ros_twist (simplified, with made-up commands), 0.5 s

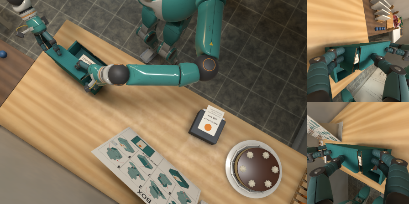R 595 -75 184, 21 70 -68, 21 -71 -67, 64, tips 0 -40 145, 12 42 147, -12 41 147. L 583 85 182, 31 -67 -67, -11 -73 68, 64, tips 0 40 146, 12 -39 147, -12 -42 147. Base. Camera 618 508 1105, -15 -15 -98, -68 74 -1

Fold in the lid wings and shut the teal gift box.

right_twist: {linear: {x: -0.051, y: -0.001, z: -0.022}, angular: {x: 0.04, y: -0.46, z: -0.02}}
right_gripper: {position: 0.064}
right_thumb: {thumb_x: 0.000, thumb_y: 0.000, thumb_z: 0.000}
right_index: {index_x: 0.000, index_y: -0.002, index_z: 0.000}
right_middle: {middle_x: 0.000, middle_y: 0.000, middle_z: 0.000}
left_twist: {linear: {x: -0.049, y: -0.009, z: -0.022}, angular: {x: 0.04, y: -0.48, z: 0.00}}
left_gripper: {position: 0.064}
left_thumb: {thumb_x: 0.000, thumb_y: 0.006, thumb_z: 0.000}
left_index: {index_x: 0.000, index_y: -0.006, index_z: 0.000}
left_middle: {middle_x: 0.000, middle_y: -0.006, middle_z: 0.000}
cmd_vel: {linear: {x: 0.000, y: 0.000}, angular: {z: 0.000}}
